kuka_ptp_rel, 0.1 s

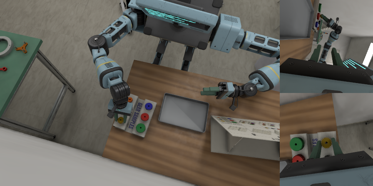R joints 137 24 -84 74 -102 83 43, 714 -131 843, 40 5 -92, 13 -99 0, 34. L joints 67 94 -33 130 9 33 -12, 453 226 912, 34 -94 -1, 1 -1 100, 36. Torso joints 196. Base. Camera 887 71 1792, -34 -16 -93, -34 94 -3

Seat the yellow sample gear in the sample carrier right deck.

R: GRIP(24.0)
L: PTP_REL {A1 0.01, A2 0.03, A3 -0.02, A4 0.01, A5 0.05, A6 0.01, A7 -0.05}
